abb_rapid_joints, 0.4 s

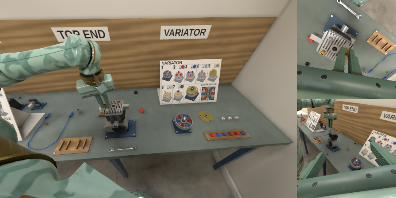R joints 10 38 29 130 -89 97 -87, 353 -235 352, 25 96 -12, 91 -19 36, 110. L joints 97 79 -78 135 140 -122 148, 335 325 244, 0 1 -100, -76 65 1, 9. Torso joints 324. Base. Camera 146 35 563, 65 30 -70, 43 -90 0
T_ROB_R: MoveAbsJ [10.2,37.7,29.2,130.5,-88.8,96.6,-86.9], vmax, fine, tool0;
T_ROB_R: g_MoveTo 110.0;
T_ROB_L: MoveAbsJ [96.6,79.5,-77.7,135.1,139.9,-122.3,148.0], vmax, fine, tool0;
T_ROB_L: g_MoveTo 9.2;
Set_torso [323.7];
Set_base [0.0,0.0,0.0];

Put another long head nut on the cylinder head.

T_ROB_L: MoveAbsJ [95.9,79.7,-77.8,137.1,136.5,-121.5,148.9], vmax, fine, tool0;
T_ROB_L: g_MoveTo 0.4;
Set_base [0.1,0.0,0.0];
